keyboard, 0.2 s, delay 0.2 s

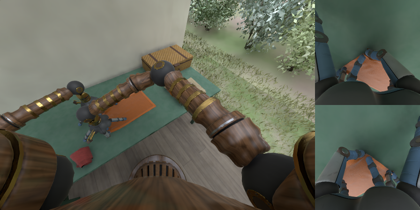R -362 732 277, -6 99 10, -54 -12 83, 12, tips 0 -25 178, 146 0 158, 0 6 181, -143 0 160. L -451 734 398, 8 99 -9, -63 12 77, 7, tips 0 5 178, 145 0 159, 0 -22 179, -146 0 157. Base. Head 0 56. Camera 1553, 0 83 56, 100 0 0

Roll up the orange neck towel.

R> d1 i1 x12 thumb 0 7 -4 index -5 0 4 middle 0 -11 -6 ring 8 0 7 L> x7 thumb 0 -4 -6 index -4 0 3 middle 0 11 -6 ring 5 0 4
